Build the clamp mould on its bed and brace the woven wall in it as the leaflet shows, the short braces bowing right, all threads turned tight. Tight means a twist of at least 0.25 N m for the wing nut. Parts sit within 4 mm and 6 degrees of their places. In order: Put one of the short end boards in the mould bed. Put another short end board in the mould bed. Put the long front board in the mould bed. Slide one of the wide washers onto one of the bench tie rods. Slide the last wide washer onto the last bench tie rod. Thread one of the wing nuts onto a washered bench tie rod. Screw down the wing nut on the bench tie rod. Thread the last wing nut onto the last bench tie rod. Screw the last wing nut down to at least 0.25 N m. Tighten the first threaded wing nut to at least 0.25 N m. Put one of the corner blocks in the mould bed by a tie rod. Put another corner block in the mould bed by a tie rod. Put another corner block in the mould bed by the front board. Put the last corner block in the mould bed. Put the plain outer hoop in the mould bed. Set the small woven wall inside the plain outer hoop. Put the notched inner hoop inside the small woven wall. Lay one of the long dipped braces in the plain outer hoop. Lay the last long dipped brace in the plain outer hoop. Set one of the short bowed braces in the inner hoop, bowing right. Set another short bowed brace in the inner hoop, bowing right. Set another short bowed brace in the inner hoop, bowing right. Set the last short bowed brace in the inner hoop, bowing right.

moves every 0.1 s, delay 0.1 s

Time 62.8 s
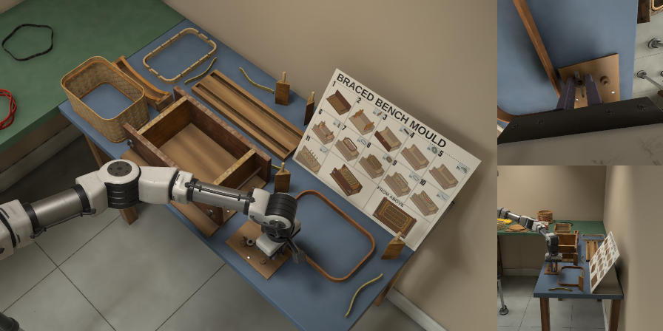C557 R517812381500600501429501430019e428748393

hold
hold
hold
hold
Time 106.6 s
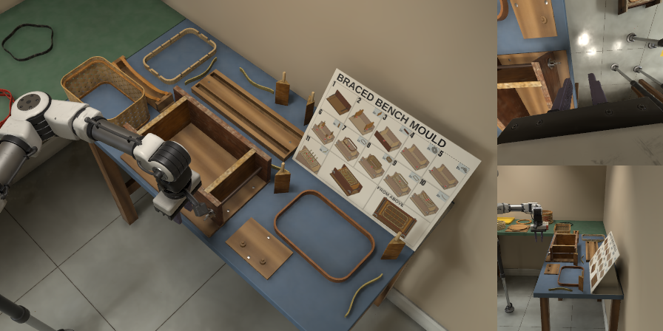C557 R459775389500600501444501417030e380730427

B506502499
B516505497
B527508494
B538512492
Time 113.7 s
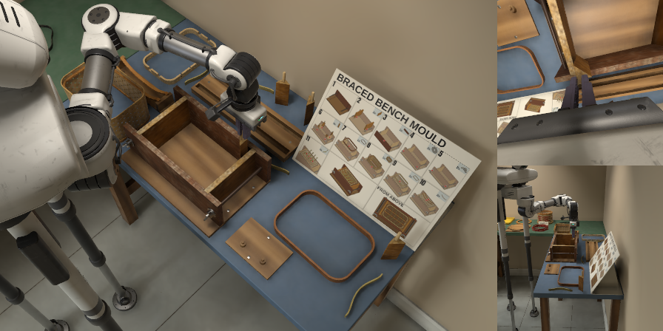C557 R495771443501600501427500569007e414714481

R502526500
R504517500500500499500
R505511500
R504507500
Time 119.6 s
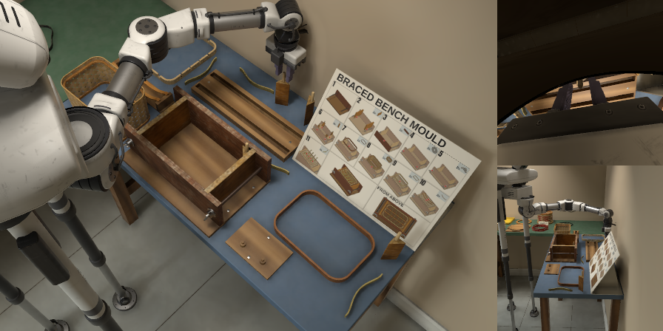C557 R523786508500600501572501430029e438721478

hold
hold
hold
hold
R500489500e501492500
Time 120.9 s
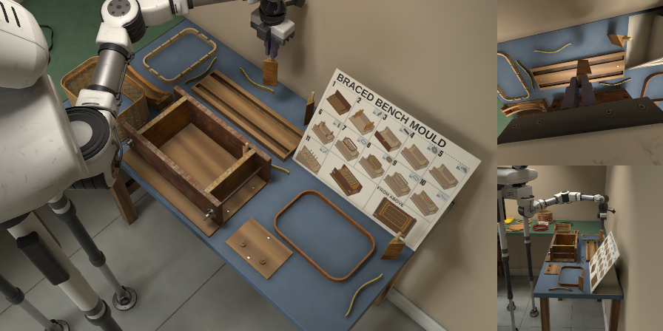C557 R510758503500600501576500435007e426706479

R443490477499493501500e441489495
R442492476499493501500e441491491
R443493476499493500500e442495488
R443493476499494500500e442494483
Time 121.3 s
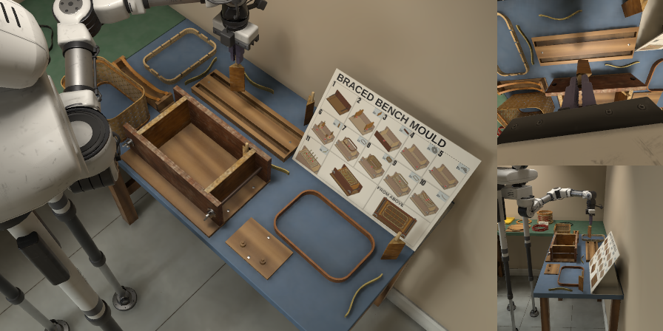C557 R487753493500600502582501443007e401701477

R443493476499494500500e444495479
R444494476500494500500e446497476
R448497478500495500500e451501475
R461503483499497501500e464503480
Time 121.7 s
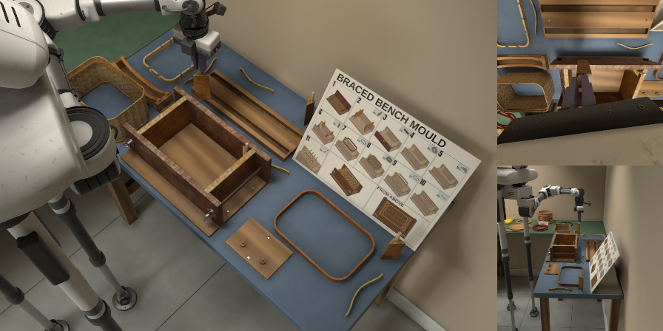C557 R463751482501600502587501451007e377699468

R474507489e476504486
R488506495499499500500
hold
hold
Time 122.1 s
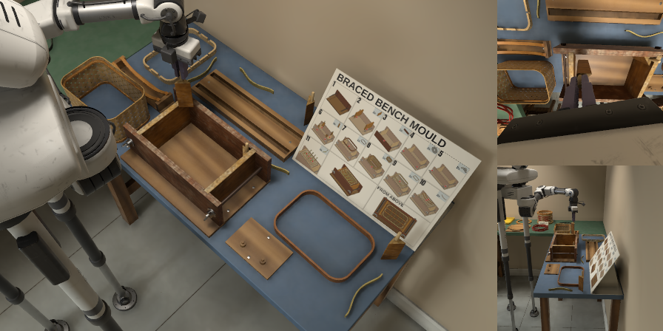C557 R454753478500600501588500453007e366700462

R500500500
R500502501
R499511503
R500521505
R500530505
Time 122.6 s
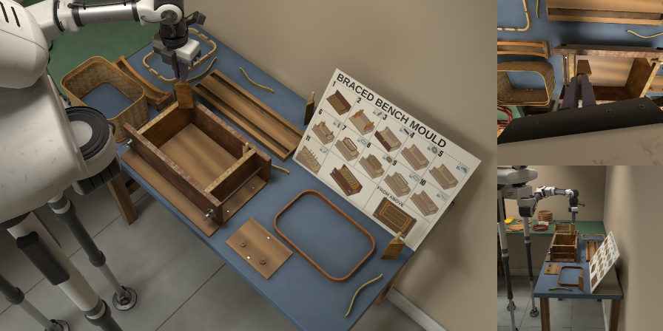C557 R454756479500600501588500453007e365701462

R500534505501500501500e501513504
R500539503e501515504
R500542502501500500500e499517503
R500536501
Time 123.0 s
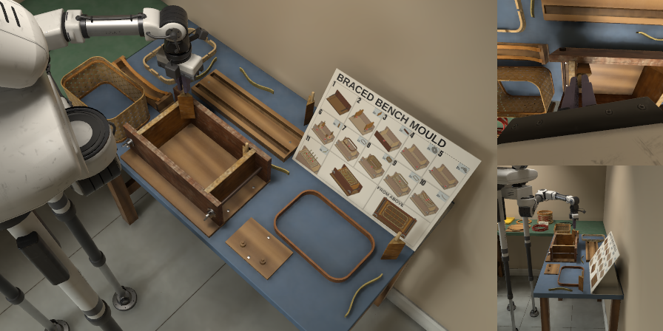C557 R454771481499600502588501453007e366708464

R499525502
R499516504
R500511505
R500508504
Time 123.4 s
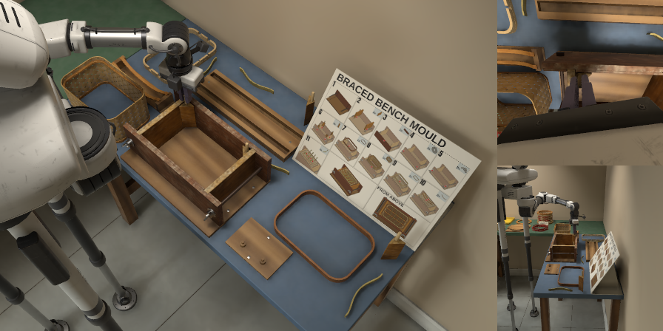C557 R454781482500600502588501453007e366714465

R500505502
R500502501501500500500
hold
hold
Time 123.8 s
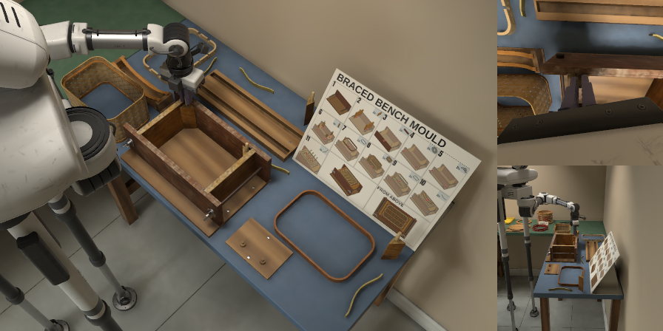C557 R454783482500600502588501452007e366715465

R500501501501500500522
hold
hold
hold
hold
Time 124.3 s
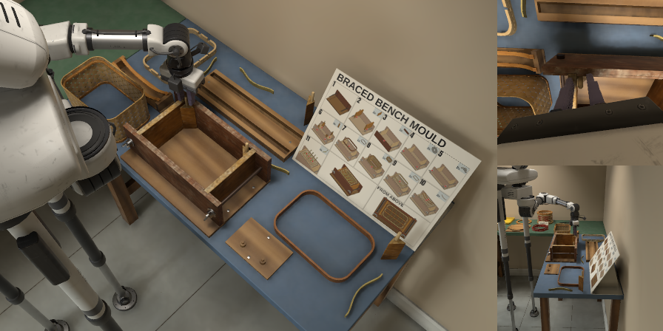C557 R454783483500600503588501452029e366715465

hold
hold
hold
R500488500
R502477500
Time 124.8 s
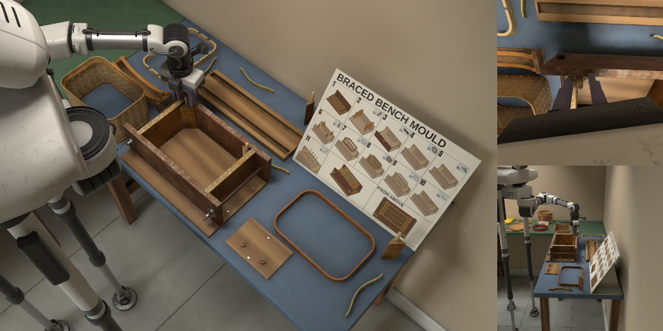C557 R454783483500600503588501452029e366715465

R514473501500503500500e512485506
R529476502501507499500e524486513
R547484504503513498500e537493520
R560493505504519497500e549500524
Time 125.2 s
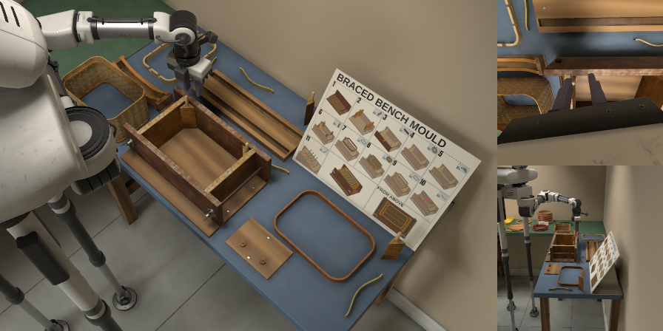C557 R462772483501600504585501447029e371710467

R567498505504523496500e553503523
R568499505504525495500e552505519
R568499505504527494500e550508515
R568499505504528493500e551512512
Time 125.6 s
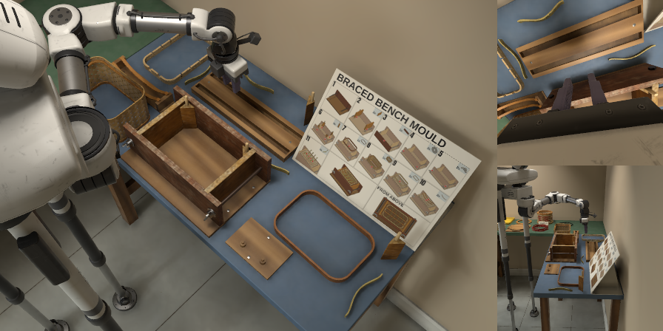C557 R490771486509599508562501422029e392711477

R569500504504527493500e550513509
R568500504503527493500e549510505
R568500503502526493500e551511502
R567501504502523493500e551513498
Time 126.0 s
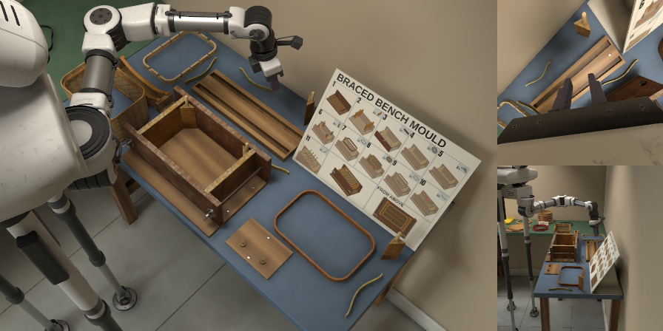C557 R518771488520598506527500404029e414715481

R561504503501518494500e549512496
R551509503501514495500e542512494
R532513502501508497500
R513519501500503499500
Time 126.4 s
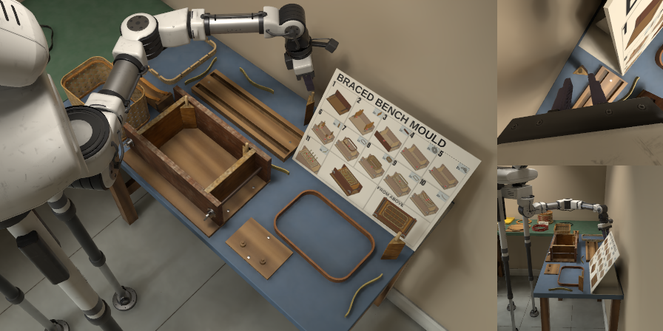C557 R542773489528596501502500400029e435719479

R503512502500501499500
R500505501
hold
hold
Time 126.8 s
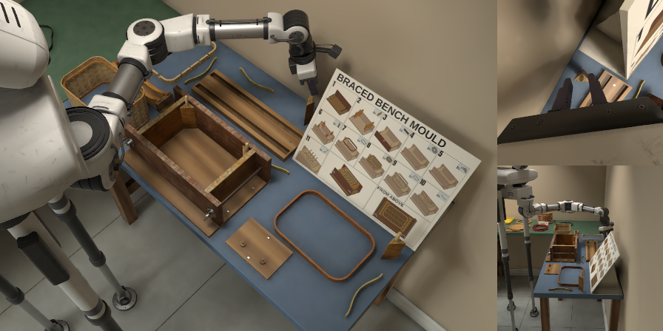C557 R544777489529596500500500400029e437723479

R500510500
R500519500501500500500
R500521499
R500515499
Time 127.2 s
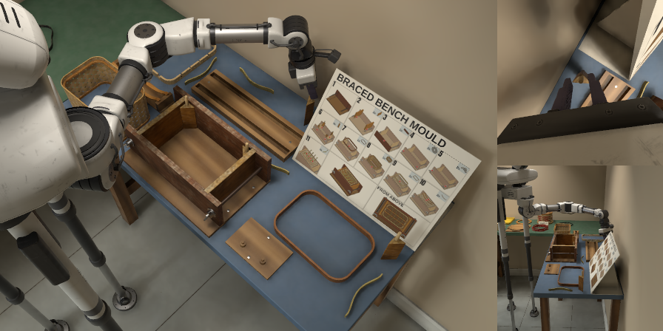C557 R544783489529596501500501400029e437726479

R500508500
hold
hold
R500500500500500500470
hold
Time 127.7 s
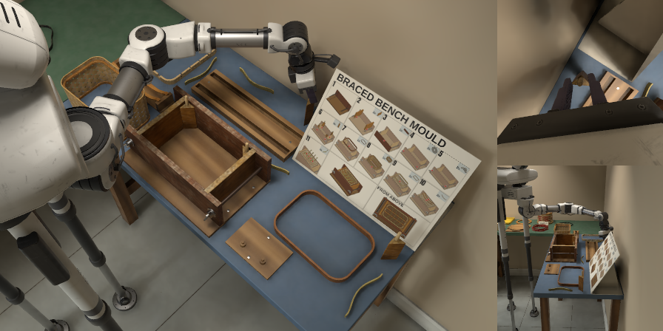C557 R544785489529596501501501400029e437727479

hold
hold
hold
hold
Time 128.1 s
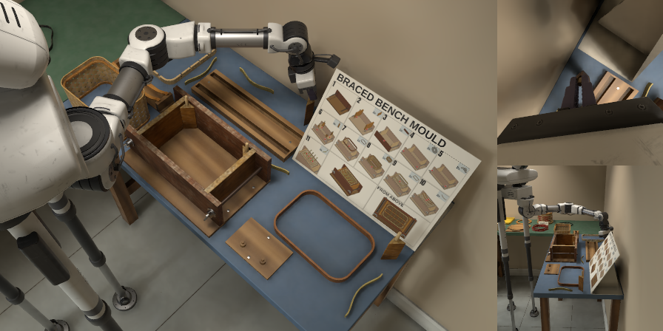C557 R544785489529596501501501400007e437727479

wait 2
R500490500e498492502
R500478500e499487502
R498466498500502500500e498483501
R496458496500506500500e496480501
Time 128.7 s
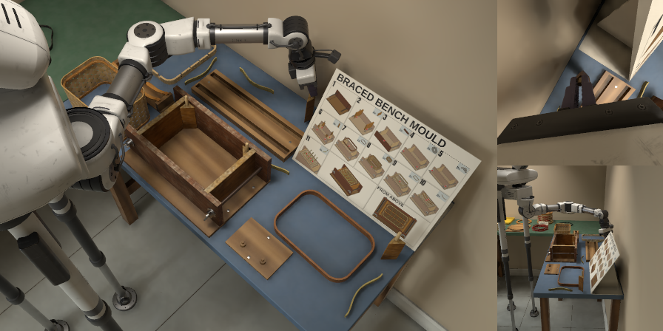C557 R544779489529596501500501400007e437725479

R493451496500514500500e494477500
R489445495500523500500
R477447492499530500500
R465455489499535500500
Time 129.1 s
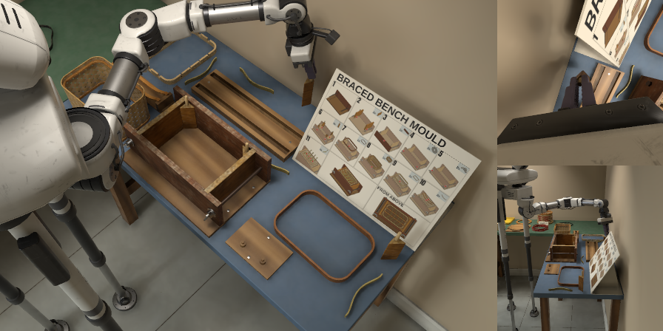C557 R540758487529596494476501403007e435716479

R452473485500538500500e469496505
R444489481500540501500e463503505
R441498480500542501500e461507503
R442502481500543501500e466512502
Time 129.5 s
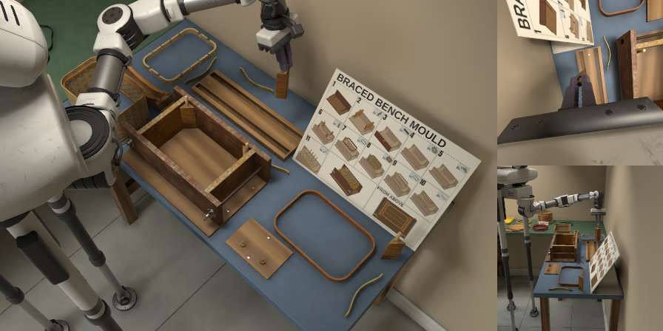C557 R519748480521596480428501430007e423714480

R443502482500543501500e467509500
R444501482499542501500e465492497
R443502483499542501500e463479494
R444500483500543501500e464468491
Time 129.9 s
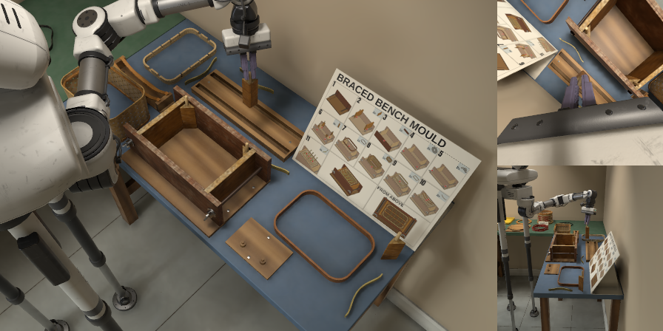C557 R496748472505596472401501485007e408715480

R443501483500543501500e462465487
R442502484500542501500e463467484
R440501484500542501500e460475482
R439501484500541501500e457479479
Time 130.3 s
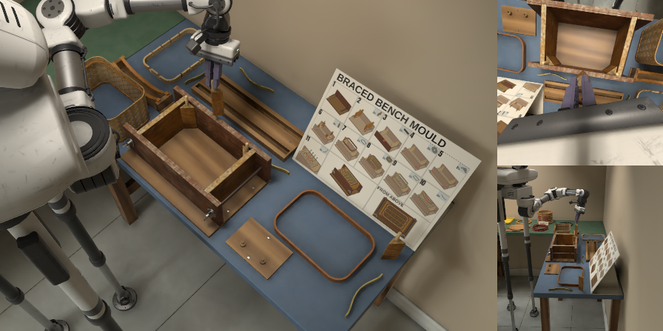C557 R472748465487596475411500545007e392702475

R439501483499539501500e456491479
R439501484499536501500e454489473
R441503484500532501500e452494470
R445505485500527501500e454505471
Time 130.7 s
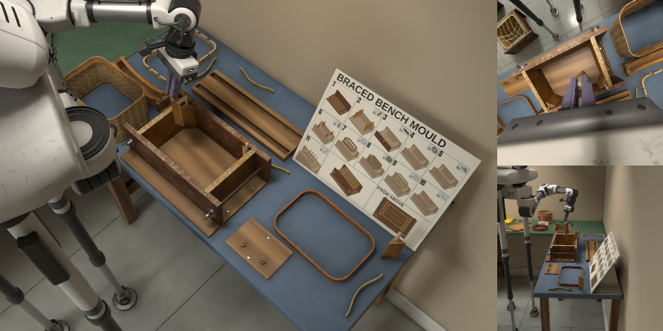C557 R447748458475596485447499585007e374696465

R459509488500519500500e464514478
R474512493499511500500e476505482
R488509497500505500500
hold
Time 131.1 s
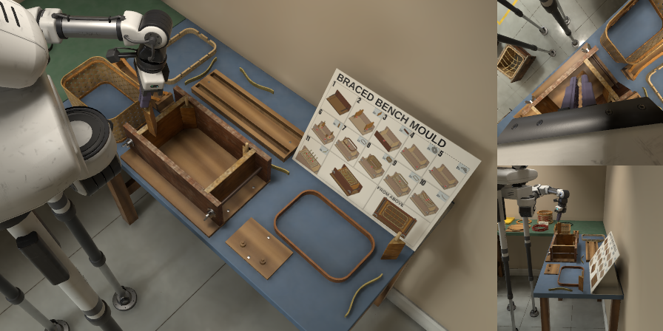C557 R431752454472596491470500595007e359698455

hold
hold
R497510501499500500500
R494522501499501500500
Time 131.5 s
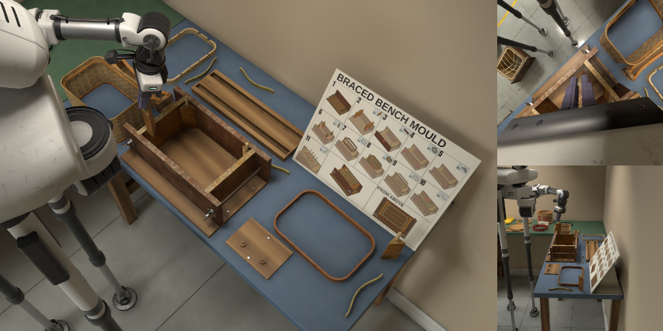C557 R431752454472596492470499596007e358698454

R494530501e495515500
R495534501500500501500e497514502
R497539501500500501500e499516504
R499542500
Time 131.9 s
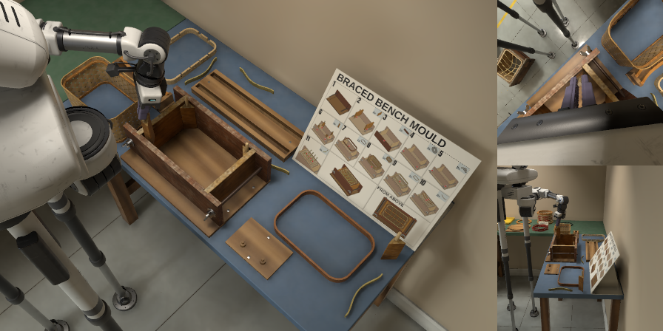C557 R429766454471595491471500596007e356704455

R499535500
R498525500
R496516500
R495510499
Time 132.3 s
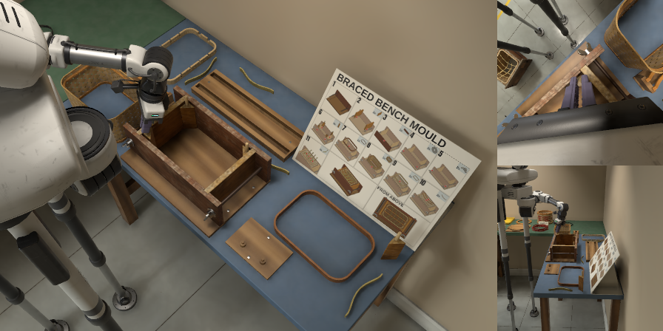C557 R428779454471595491471500596007e356712456

R496507499500500501500
R498505500
R499503500
hold
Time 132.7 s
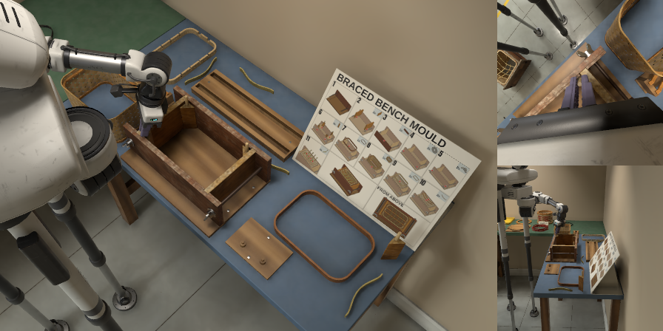C557 R427782454471595492471500596007e355714456

hold
R499500500500500500522
hold
hold
hold
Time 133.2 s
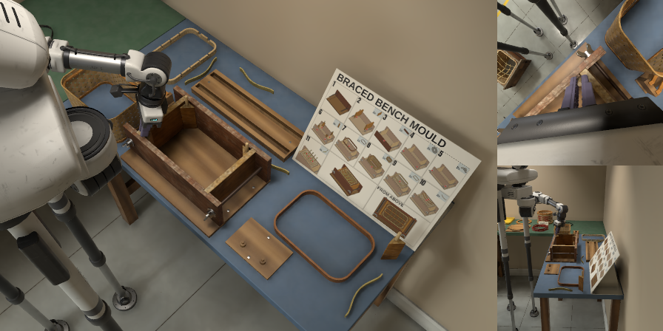C557 R427782454471595492471500596008e355714456

hold
hold
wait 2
R500489500
R500479500e500486497
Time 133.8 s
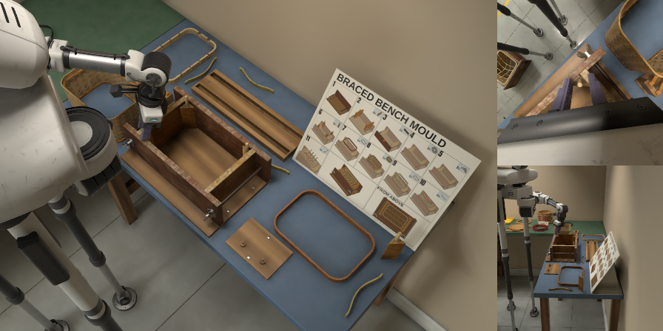C557 R427782454471595491471500596029e355714456

R500474500
R500476500
R500485500
hold
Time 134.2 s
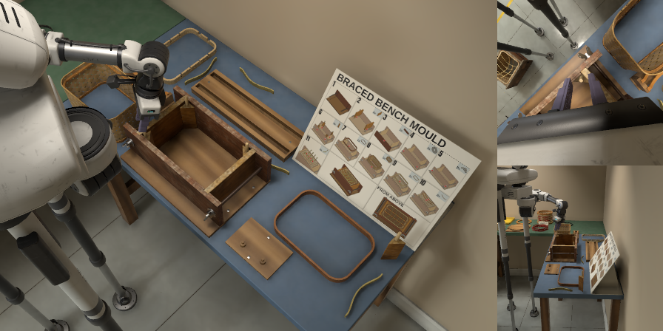C557 R427771454471595492471500596029e354708454

hold
R501500500
B499500499
R500500500 B498499491
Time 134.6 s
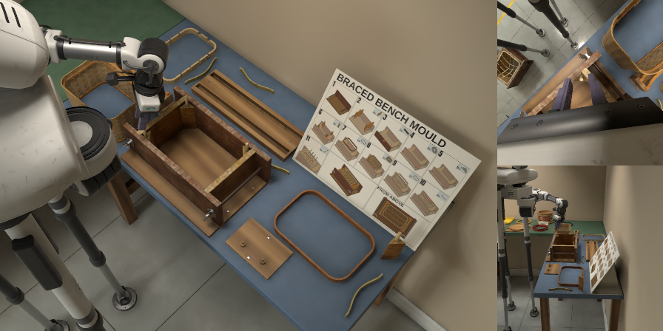C557 R427771454471595491471500596029e354708454

B497498477
B495497460
B493496446
B491495436
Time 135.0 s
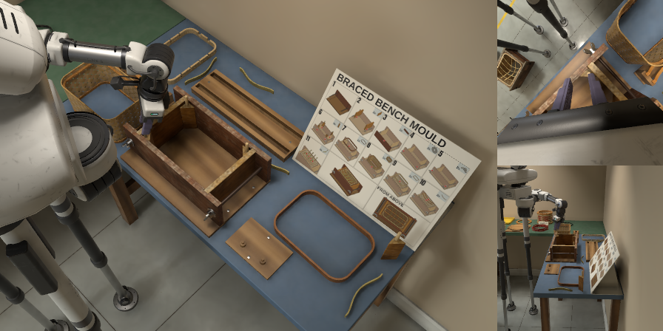C557 R431771449470595493477500597029e359708453

B490495432
B491495434
B492496440
B493497450
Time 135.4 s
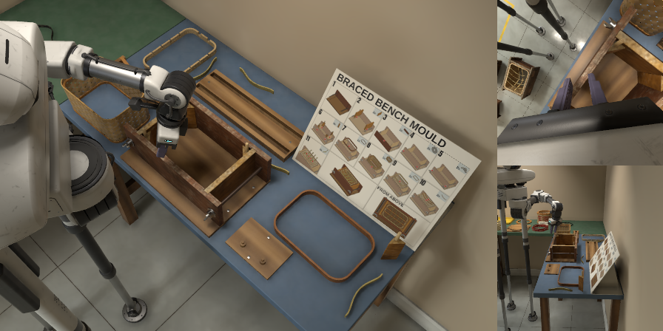C557 R443771430470595499496500600029e373708449

B495498464
B498499481
hold
hold
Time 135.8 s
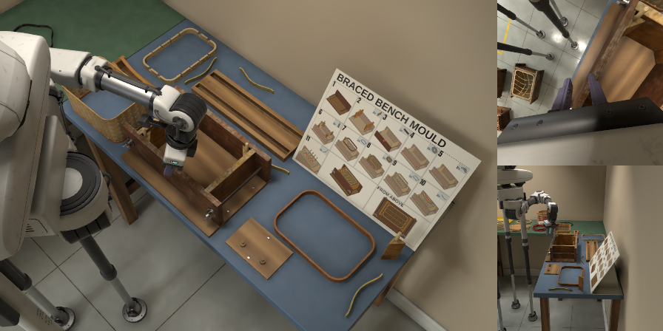C557 R449771419470595503508500600029e381708445

hold
hold
hold
R502499499
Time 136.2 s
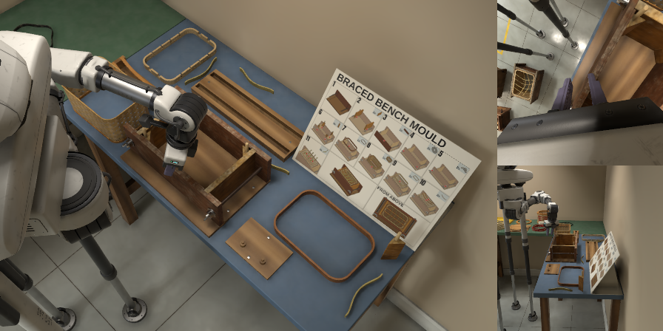C557 R449771419470595502507500600029e381708445

R514495496500498499500
R529492492500497499500
R545494487500494498500e550495515
R557498483500492497500e563495514
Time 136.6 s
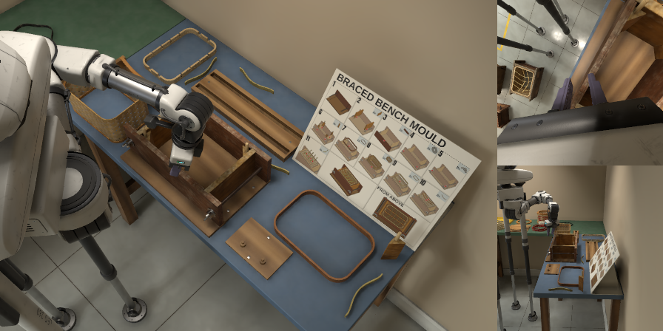C557 R455769418471596502505500600029e388707448

R562500481500491497500e567498511
R564501480500490496500e565501506
R564502480500488495500e562500500
R564502481500487495500e559501496
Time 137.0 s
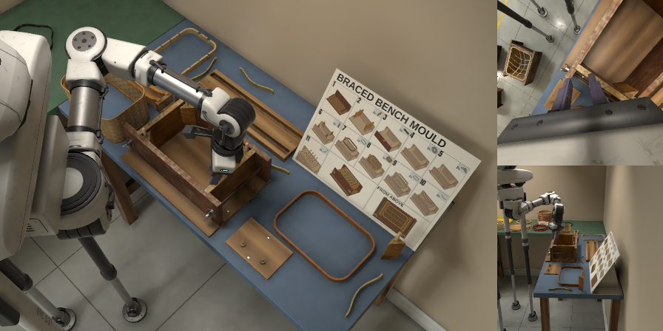C557 R480769411474597499492499600029e415706453

R564501481501487495500e556502493
R565502481501487495500e556503489
R565502481501486495500e554502485
R565502482502486494500e551501482
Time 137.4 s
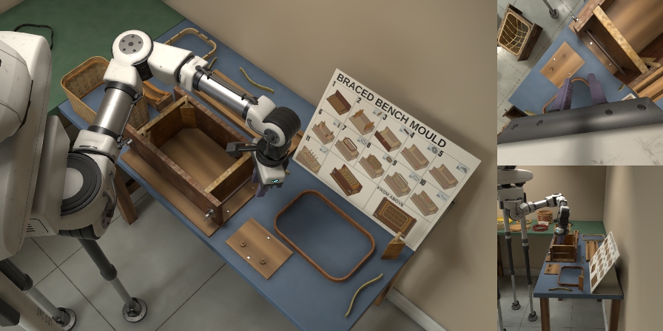C557 R507769403481598495474499596029e440706450

R565502482502486494500e551502478
R564502483502486495500e548503476
R564502483502486495500e548503472
R565502483503486495500e546502468
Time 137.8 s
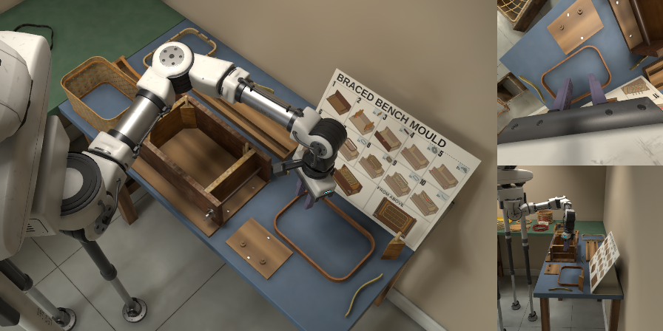C557 R534770395489599495455499589029e462707441

R565501483503487495500e547504463
R564501483503488496500e545507459
R564502483503489496500e544506453
R563504483503491496500e543508447
